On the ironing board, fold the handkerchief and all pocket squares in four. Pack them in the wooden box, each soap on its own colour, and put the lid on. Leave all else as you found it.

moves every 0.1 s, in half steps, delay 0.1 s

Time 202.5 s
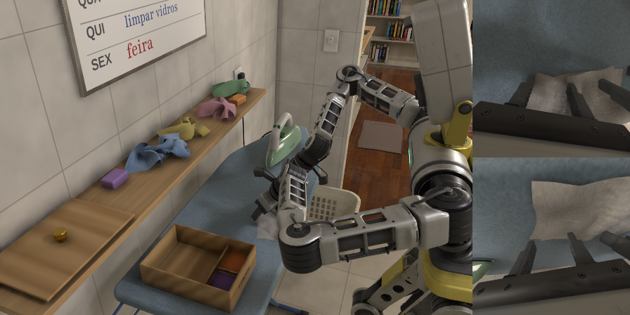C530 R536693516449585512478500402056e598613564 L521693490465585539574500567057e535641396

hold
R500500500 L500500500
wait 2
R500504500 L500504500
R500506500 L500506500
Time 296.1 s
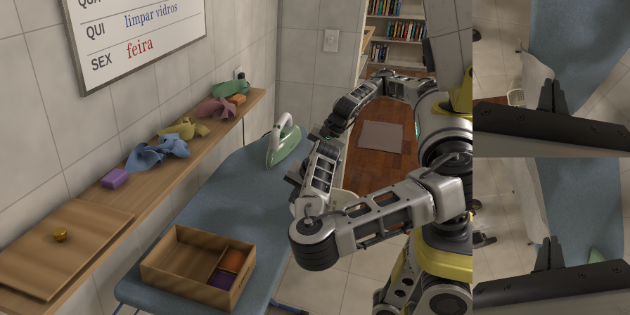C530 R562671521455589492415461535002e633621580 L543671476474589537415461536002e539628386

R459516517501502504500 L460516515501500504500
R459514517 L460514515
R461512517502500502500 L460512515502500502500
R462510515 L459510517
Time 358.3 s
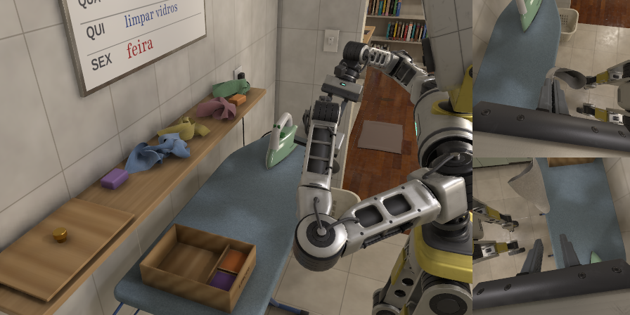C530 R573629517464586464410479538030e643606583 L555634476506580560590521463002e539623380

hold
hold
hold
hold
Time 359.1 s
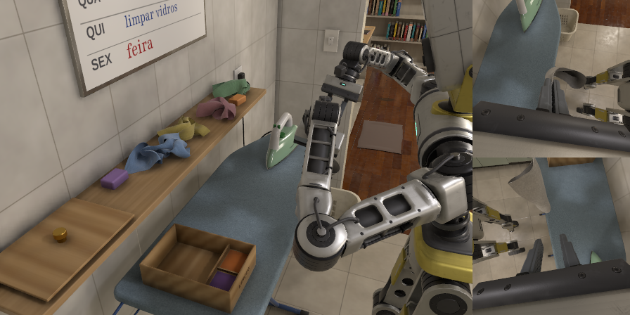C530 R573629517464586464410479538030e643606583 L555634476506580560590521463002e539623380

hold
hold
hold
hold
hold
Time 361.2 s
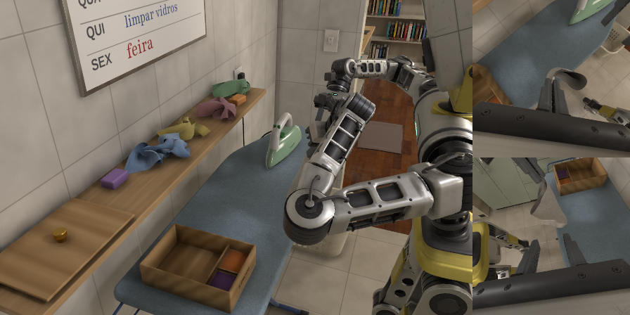C530 R568634508466568435409494542042e646611583 L552633475467580550593521528002e536617390

R489506474486502502500 L496498499500468500500e494470533
R488508472486502502500 L496498499500468500500e493460525
R488508472488502500500 L496498499500468500500e493452525
R488506472488502500500 L496498499500470500500e497452524
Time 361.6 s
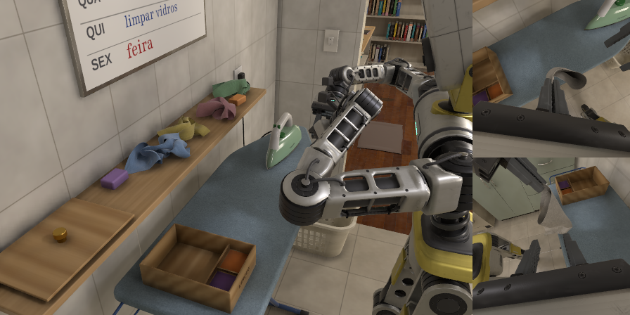C530 R565636503464560429410498544042e644613582 L551632475456580541584521550002e534611397

R489506474488502502500 L496498499500474500500e499456520
R493504479492502503500 L498498500500480500500e502464518
R494504485494502501500 L498498500500486500500
L498498500500492500500e501486506
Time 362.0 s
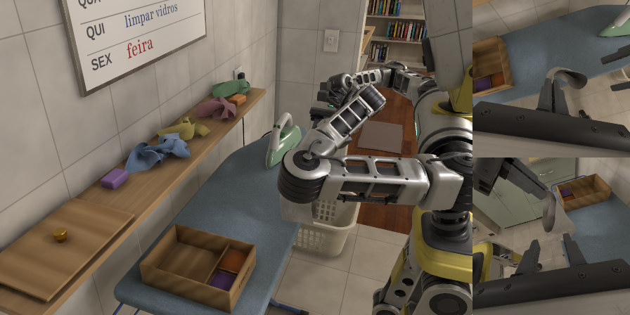C530 R563637498462554425411500545042e641616582 L551632475449580532574521564002e534602402

L500502500
R500498500
hold
hold
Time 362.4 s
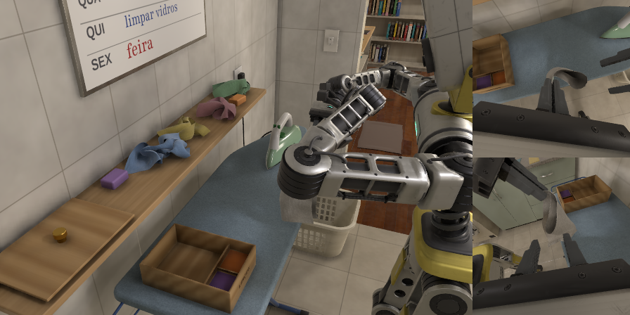C530 R563637497462553425411500545042e641616582 L551632475448580531572521566002e534600403

hold
hold
hold
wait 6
R499502496500504500500
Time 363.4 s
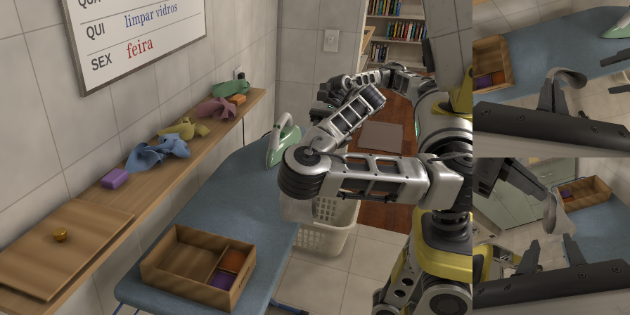C530 R563637497462553425411500545042e641616582 L551632475448580531572521566002e534600403

R497504490500510500500
R496506483500514500500
R495510479500518500500
R493512479500522500500
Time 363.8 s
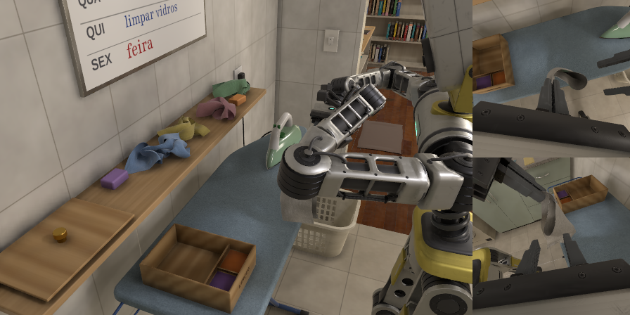C530 R562638495457554427414500551042e640616582 L551632475448580531572521566002e534600403

R491512479500522500500
R489512476500518500500e474502499
R489514478500514500500
R486514480
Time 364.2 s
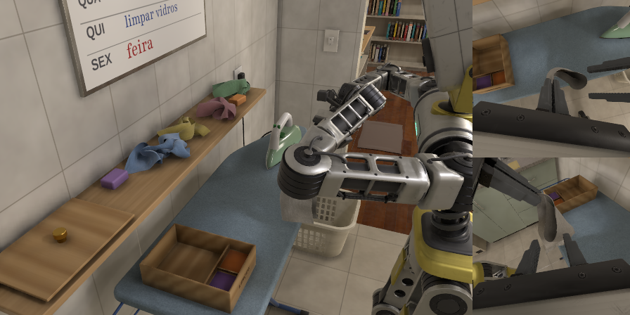C530 R560641490447553434422500563042e636617581 L551632475448580531572521566002e534600403

R486514484
R487512488
R491508493
hold
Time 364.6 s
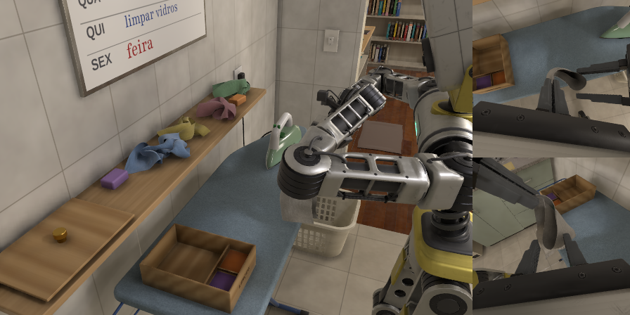C530 R557643486445554436424500565042e630619580 L551632475448580531572521566002e534600403

hold
R500500500
hold
R500500500500500500495
hold
R500500500500500500495
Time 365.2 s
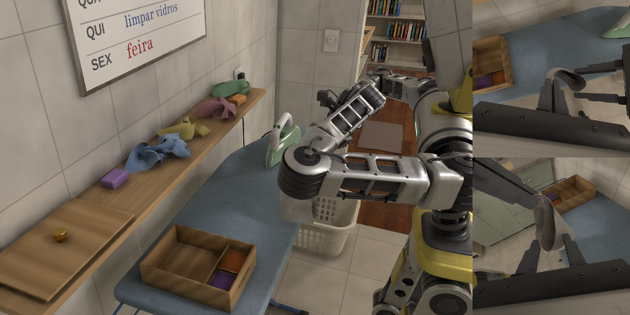C530 R557644486445554436424500565037e629620580 L551632475448580531572521566002e534600403

hold
R500500500500500500495
hold
R500500500500500500495
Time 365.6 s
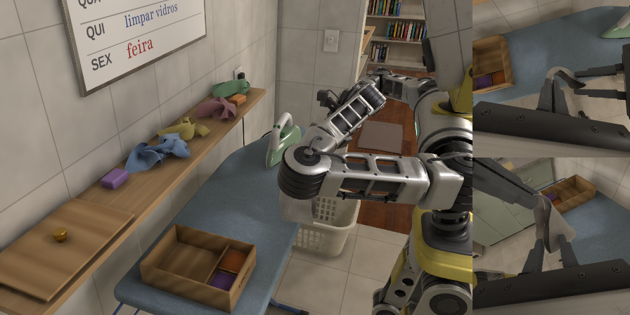C530 R557644486445554436424500565027e629620580 L551632475448580531572521566002e534600403

hold
R500500500500500500495
hold
R500500500500500500495
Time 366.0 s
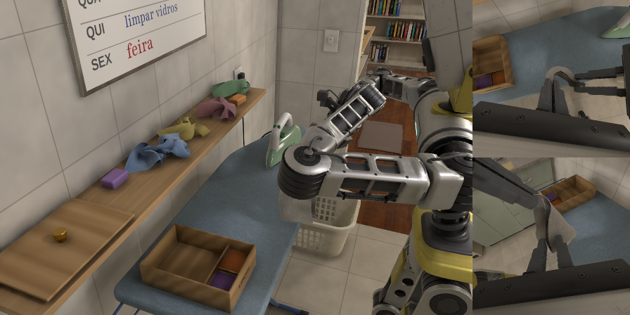C530 R557644486445554436424500565017e629620580 L551632475448580531572521566002e534600403

hold
R500500500500500500497
hold
R500500500500500500497
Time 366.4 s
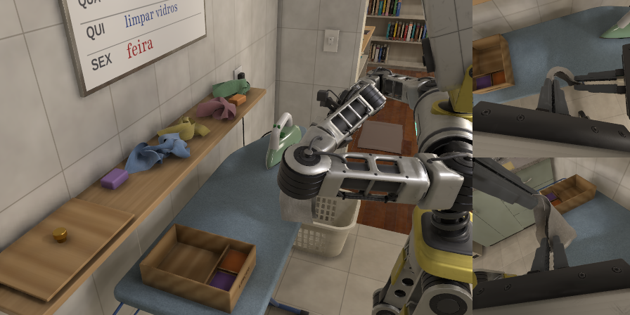C530 R557644486445554436424500565009e629620580 L551632475448580531572521566002e534600403

hold
R500500500500500500497
hold
hold
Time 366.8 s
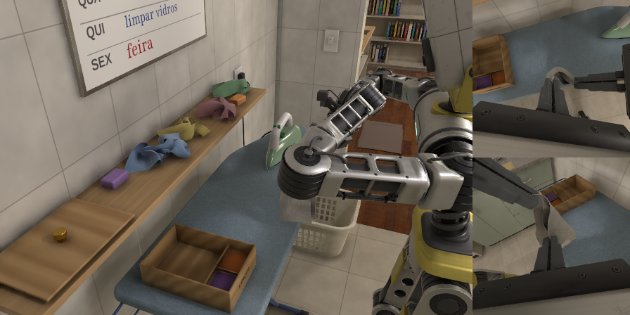C530 R557644486445554436424500565002e629620580 L551632475448580531572521566002e534600403

R500500500500500500505
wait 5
R502498502502498500500 L500500500500506500500e501494490
R503498504504496499500 L502500500500512500500e501488478
R503496506508496497500 L502500498500518498500
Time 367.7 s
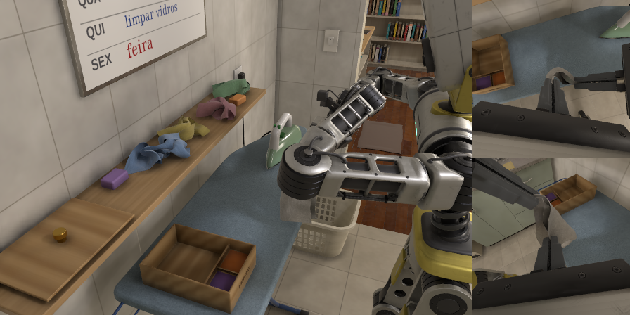C530 R557644486445554436424500565002e629620580 L551632475449580532573521564002e534600402

R505496507512494498500 L502502498500524498500
R507494507515492496500 L504502499500528500500
R507494509517492496500 L504500499502530500500
R507492509517492496500 L504500501502532500500
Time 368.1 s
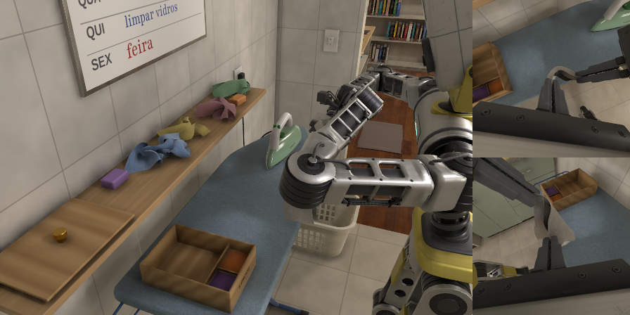C530 R558643488449560438421497561002e628617580 L551632475455580540583521551002e535601395

R507492509515492496500 L504504501500532500500
R507494509515492496500 L504504501500532500500
R507494507517492496500 L506502501500530498500
R507492507517492496500 L504502499500530500500
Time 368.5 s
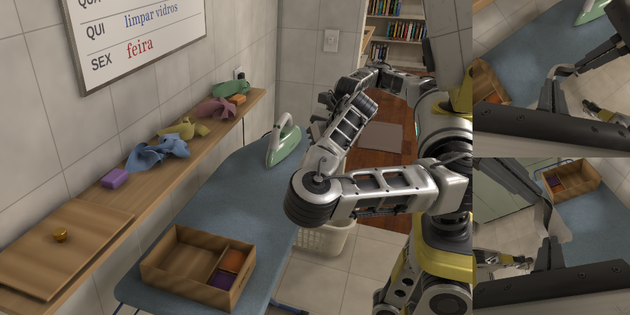C530 R560641490455569443417492556002e625614580 L552633475466580550593521530002e536604386

R507492507516494498500 L504502499500532500500
R507492507516494498500 L504504501500532500500
R505492507516494498500 L504504501500530500500
R505492507516494498500 L506504501500530500500
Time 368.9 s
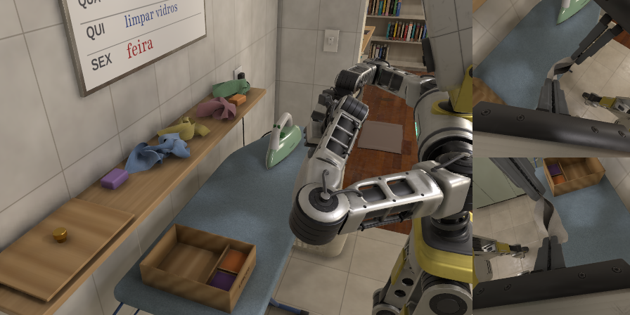C530 R561640491459577450414487550002e622610579 L553633475479580556598520507002e538608379

R505492505516494498500 L506504499500532500500
R505492505516494498500 L504506499500532500500
R505492505516494498500 L504506499500532500500
R503492506514494498500 L504506501500530500500
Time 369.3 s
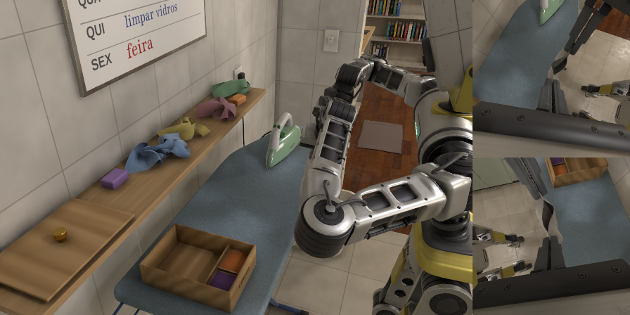C530 R563638493463583458412483544002e618607577 L554634475493580560597520484002e539611375

R503494504514494498500e487476494 L504504501500526500500
R504494503510496499500 L504504499500520500500e503504496
R502496500508498499500 L504502499500514500500
R502498500 L502502500500508500500
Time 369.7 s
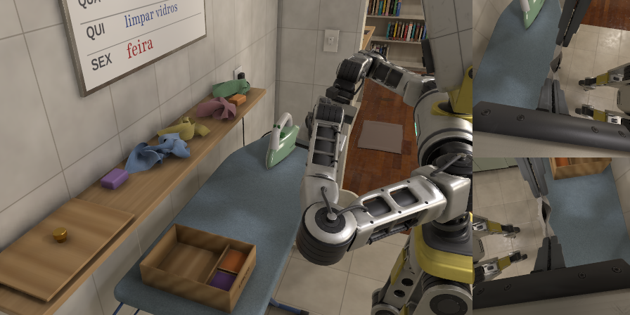C530 R563636494465587465410480539002e615602576 L555635474505580560592520465002e540613374

hold
hold
hold
hold
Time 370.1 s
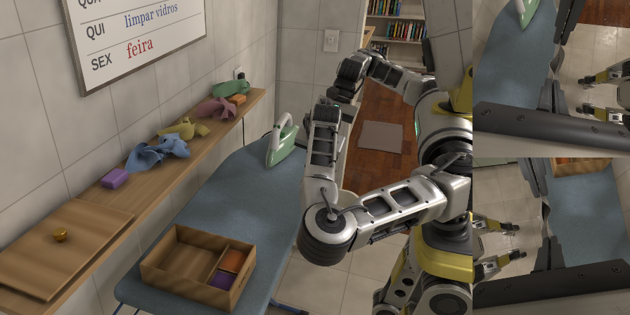C530 R564636494466588467410479538002e614601575 L556636474507580560590520462002e540613374

hold
hold
hold
hold
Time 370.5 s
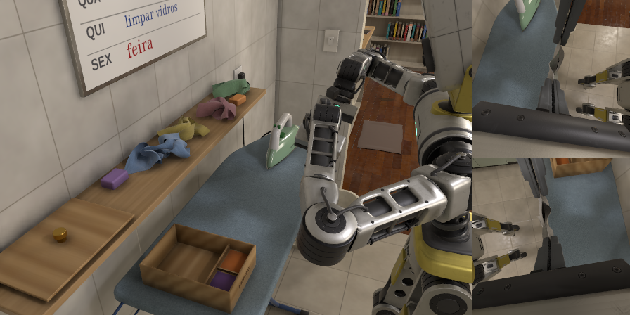C530 R564636494466588467410479538002e614601575 L556636474507580560590520462002e540613374

hold
hold
hold
hold
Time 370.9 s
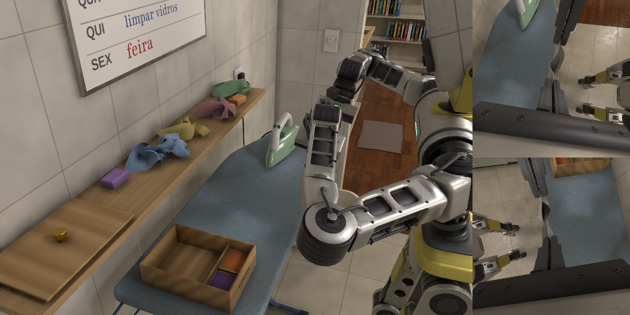C530 R564636494466588467410479538002e614601575 L556636474507580560590520462002e540613374

hold
hold
hold
hold
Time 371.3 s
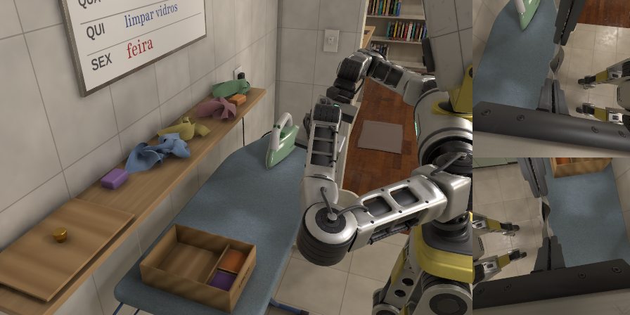C530 R564636494466588467410479538002e614601575 L556636474507580560590520462002e540613374

hold
hold
hold
R500508500500498502500 L500508500500500502500
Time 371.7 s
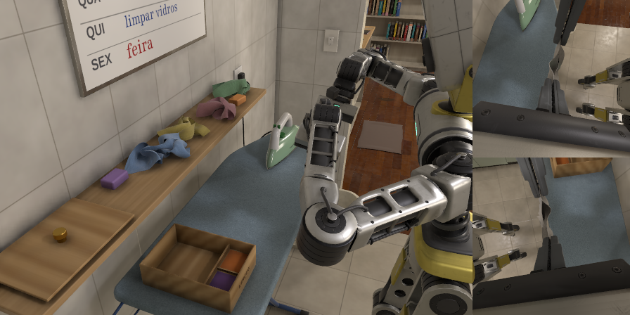C530 R564636494466588467410479538002e614601575 L556636474507580560590520462002e540613374

R500518500 L500516500
R500528502502500502500 L498526500500500502500
R500534502501500504500 L498536498501500504500
R500540500501500504500 L498542498501500506500
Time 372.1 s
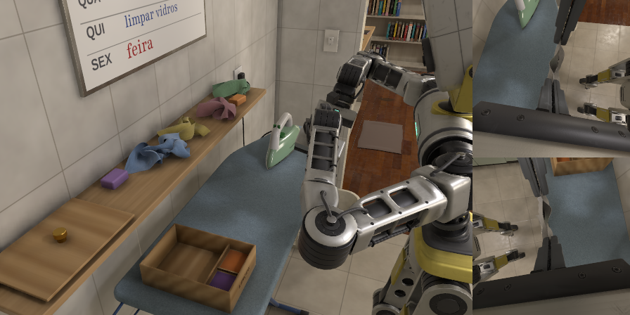C530 R564641494465588467410478537002e614603576 L555640474506580560590522462002e541614373

R500542502501500504500 L500542500501500506500
R500544502501500504500 L498542502501500504500
R498544502501500506500 L498544500501500504500
R498542502503500506500 L496544499501500506500
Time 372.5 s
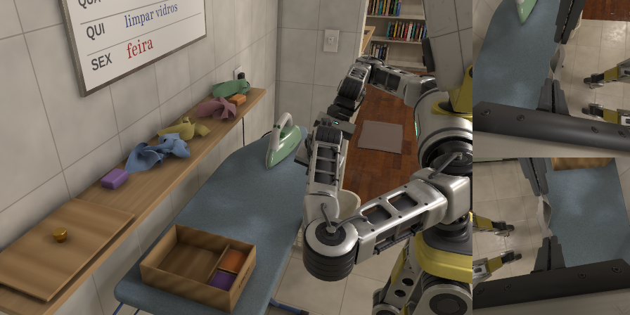C530 R563650494462587468411474537002e615608576 L555649474503579561589526462002e542619371

R496542503503500506500 L496542501503500506500
R489542505503500506500 L489542505503500506500
R485542506503500506500 L485544506503500506500
R479542507503500506500 L479542507503498506500e504512497
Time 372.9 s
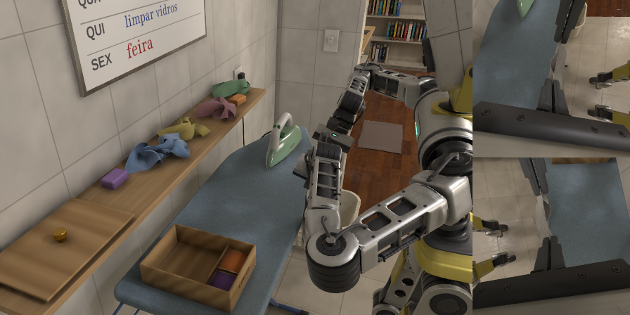C530 R562659495457585470412469536002e616614577 L553659475499578562588531463002e544624370

R477540509503500506500 L477538509503498508500e504514503
R474534511501500506500 L475532509501500508500e501512504
R474528511501500506500 L474530511501500506500e501514504
R470526514503500506500 L468526512503500506500
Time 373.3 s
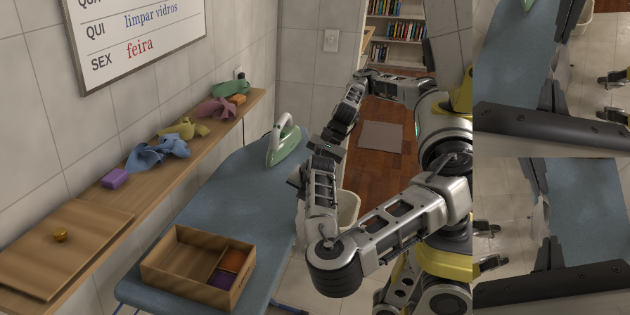C530 R556668497454584471414464536002e616618576 L548667477494577564586536464002e545627370

R466524514503500506500 L464524513503500506500
R462522515503500506500 L462522515503500504500
R460520515501500506500 L462520515501500504500
R460516515501500506500 L460516515501500504500
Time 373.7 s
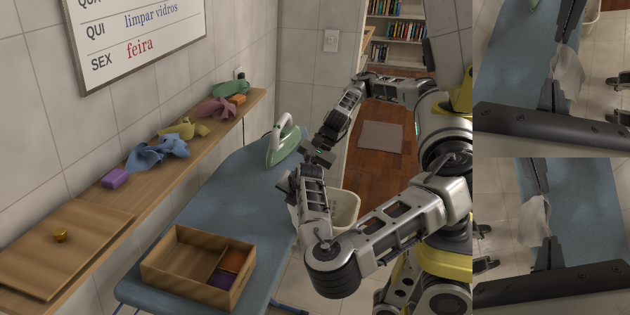C530 R550672500450583473415460535002e616621575 L541672480492575565585540465002e545630372

R459514517 L460514515501500504500
R459512517 L460512515
R459508517e485492494 L459508517
R459506517 L459506517
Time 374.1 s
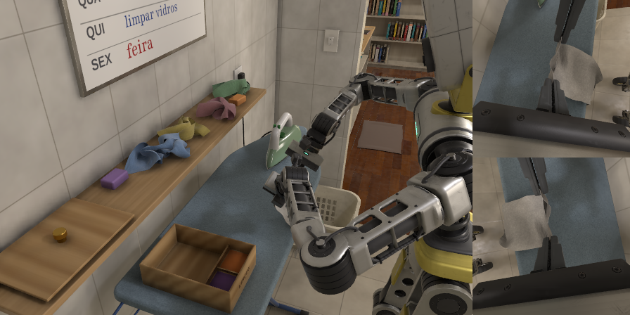C530 R540676504448581473416458535002e614622574 L532675484490575566584542465002e544631375

R459506517 L459506517
R460506515 L458506515
R460506515 L460506515
R462506515 L462506515
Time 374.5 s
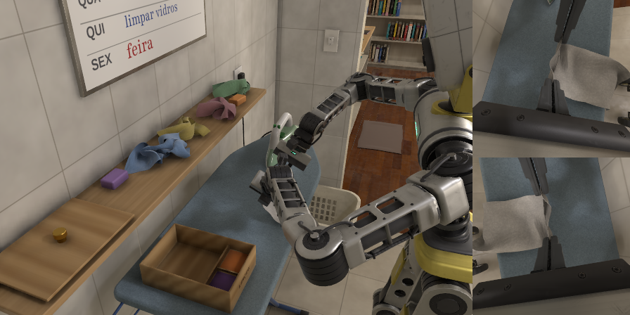C530 R531677507448581473416458535002e610621573 L523677487490575566584542465002e542631380

R466504514 L466504514
R474504513 L472502510
R483502508 L481502508
R492502503
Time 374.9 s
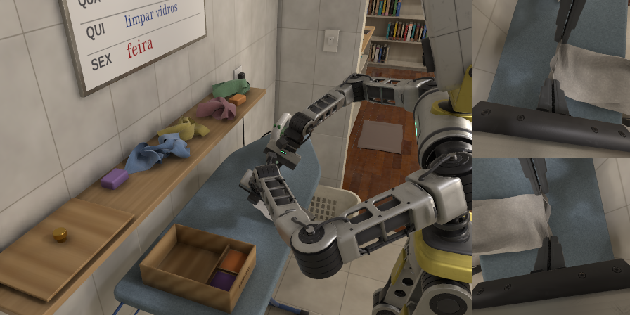C530 R524678510448581473416458535002e608622571 L516678490490575566584542465002e540632384

R498500502
L500500500
hold
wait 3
R502504498502502502500 L502506498501500504500
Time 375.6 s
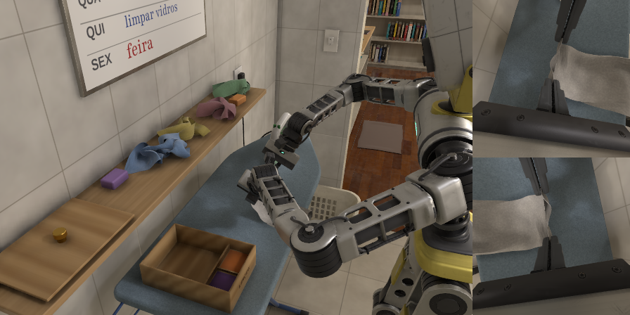C530 R524678511448581473416458535002e607622571 L515678491490574566584542465002e540632385

R504508497 L506510497503500506500
R511512495502500502500 L511514495505500511500
R515512494503500504500 L515516494506500513500
R519508490503500506500 L521512491506500513500
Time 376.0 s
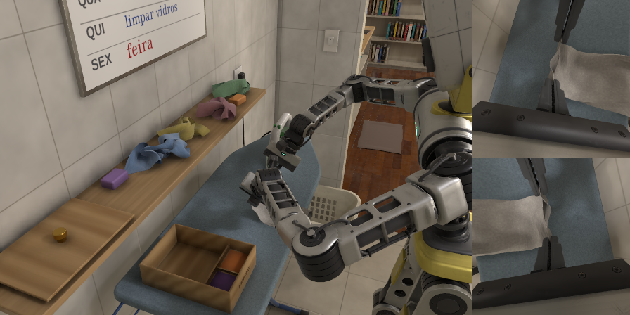C530 R525680510447581475417456535002e608623571 L516680490486573567581547466002e541633383

R524504487501500506500 L524504487505500511500
R528500486501500504500 L528500486503500506500
R528500484501500504500 L530498486501500504500
R530500484501500504500 L530500484e509500479
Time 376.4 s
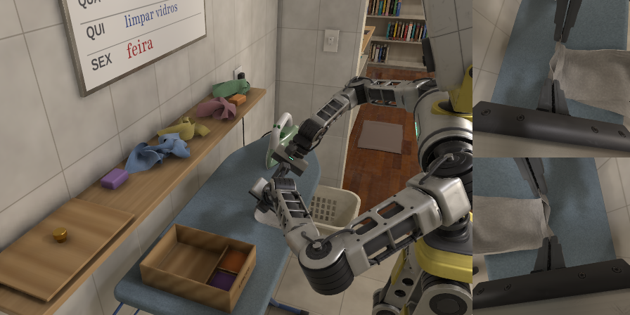C530 R529681508444579476419453534002e610625572 L521681488481569570578554468002e544636378

R530500484501500504500 L530502484502500502500e509500479
R530502484 L530502484
R530504484e506502503 L530502486
R530504486502500502500 L528504486500500502500
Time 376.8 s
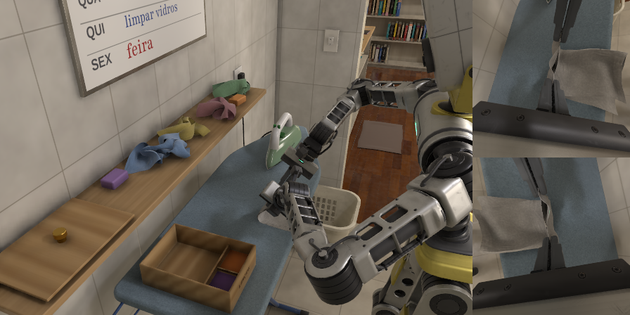C530 R537681504441578477420450534002e613627572 L528681484480568571576556468002e546637373

R528506486 L528508486
R528508484 L528508486
R528510486 L528508486
R528510486 L528510486
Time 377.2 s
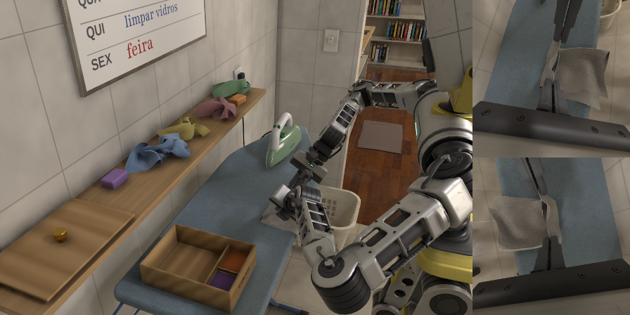C530 R543682500440577478421449533002e614629573 L535682481479567571576557468002e549638370

R528512486 L528512486
R528514486 L528514486
R528516486500500498500 L528516486
R526518485498500498500 L526518485500500498500
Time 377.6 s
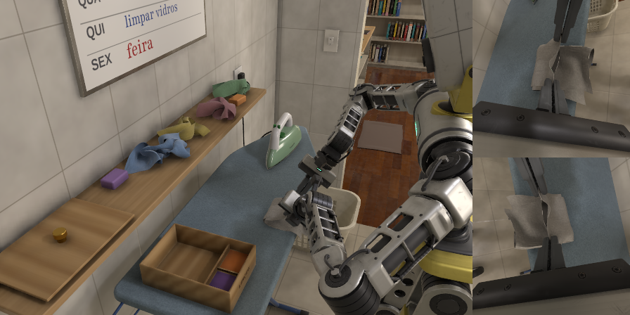C530 R549685497440577478421449533002e616632572 L541685477479567571576557468002e552640367

R526518485498500498500 L526518487498500498500
R524518489 L524520489498500498500
R521518491500500498500 L521518491
R515514492498500498500 L517514492500500498500
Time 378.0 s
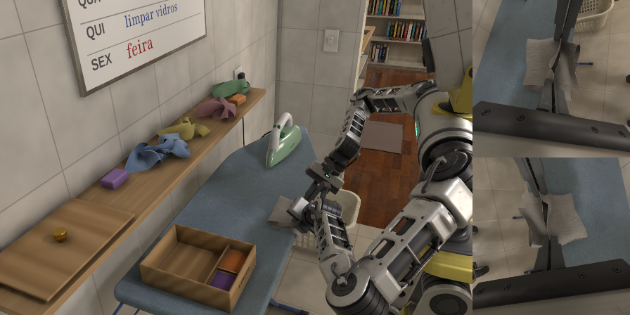C530 R555689494442578477420450534002e617635571 L546689474480568570577556468002e555642364

R511510493 L511510495
L504504499
R502502500
hold
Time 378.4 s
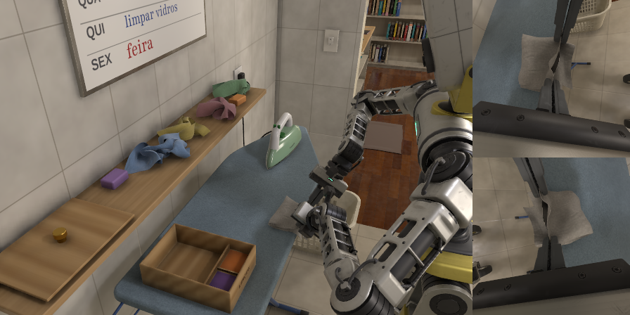C530 R557691493442578477420451534002e618637571 L549691473480568570577555468002e557644363

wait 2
R500500500500500498514
hold
R498498502
R498498502
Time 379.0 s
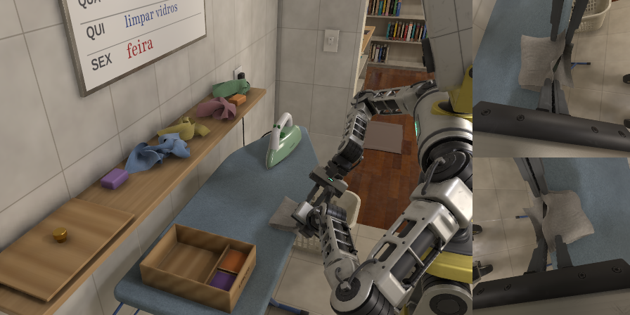C530 R557691493443579477419452534016e618637571 L549691473480568570577555468002e557644363

R498498502
R500496500
R504492503e497488504
R508488503
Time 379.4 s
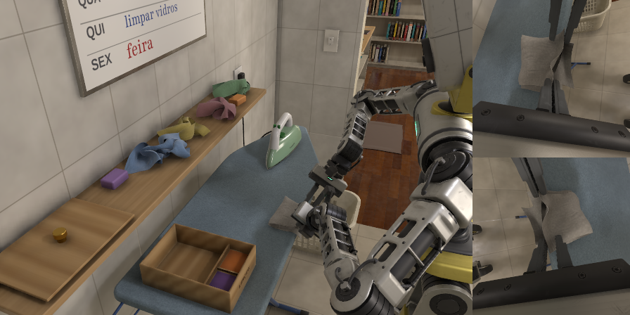C530 R557691493443579477419452534016e618637571 L549691473480568570577555468002e557644363

R513478506
R517470508
R511466508501500496500
R499464504502502488500
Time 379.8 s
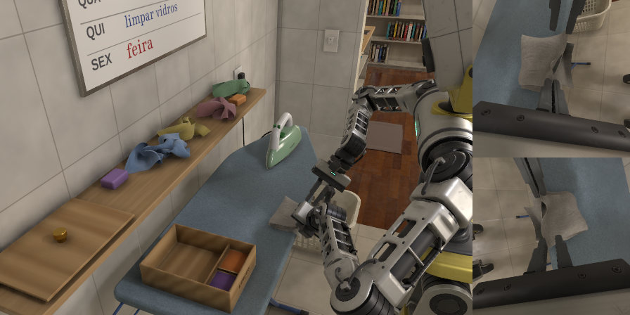C530 R560686494443579477419452534016e619633573 L549691473480568570577555468002e557644363

R481462506503504480500
R469462508501504476500
R464474511501504474500
R462486509504504472500
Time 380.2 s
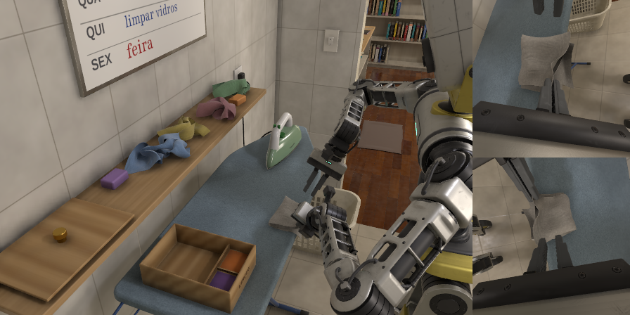C530 R556678496453586479415462536016e613626573 L549691473480568570577555468002e557644363

R459496505506504471500
R459504503506504471500
R464508501506504473500
R472510498505504476500
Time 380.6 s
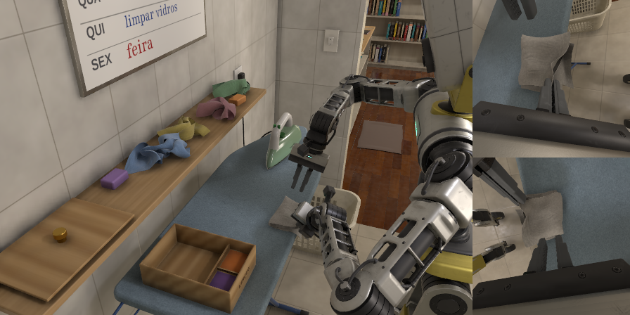C530 R548677497472594483409480537016e602622567 L549691473480568570577555468002e557644363

R480516495504502482500
R488524496502500488500
R494534497501500492500
R496538497501500494500
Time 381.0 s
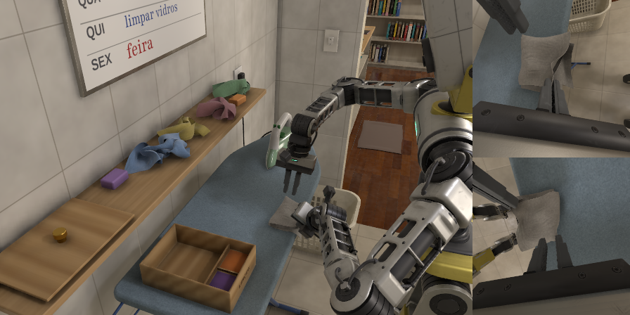C530 R543680497486598486408492538016e595622562 L549691473480568570577555468002e557644363

R498534498
R500532500
R500530500
R498526498
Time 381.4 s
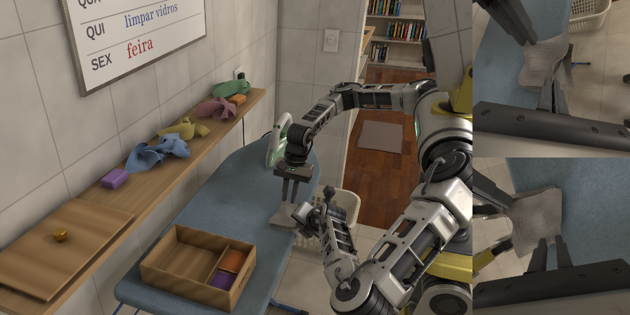C530 R543688496489598486408495538016e594626560 L549691473480568570577555468002e557644363

R500522498e499506496
R500520500e498500498
R500516500e498502498
R500510500e500506498
